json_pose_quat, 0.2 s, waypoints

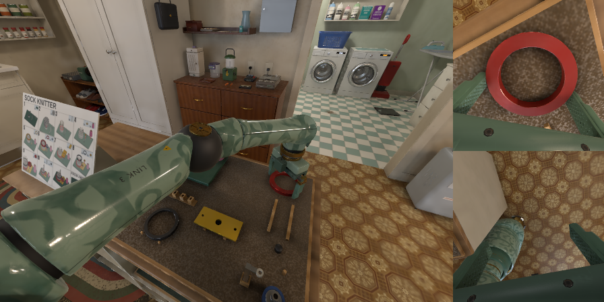R 402 -363 232, -1 0 -100, 0 -100 0, 110. L 644 23 27, 0 0 -100, -63 -77 0, 110. Base. Camera 198 35 468, 73 33 -60, 41 -91 0
{"right": {"position": [0.402, -0.363, 0.232], "rotation": [0.001, -1.000, 0.001, 0.004], "gripper": 0.110}, "left": {"position": [0.644, 0.023, 0.027], "rotation": [0.000, 0.942, -0.337, -0.001], "gripper": 0.110}, "base": [0.000, 0.000, 0.000]}

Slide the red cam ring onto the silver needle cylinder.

{"left": {"position": [0.644, 0.023, 0.028], "rotation": [0.002, 0.942, -0.337, 0.000], "gripper": 0.100}}
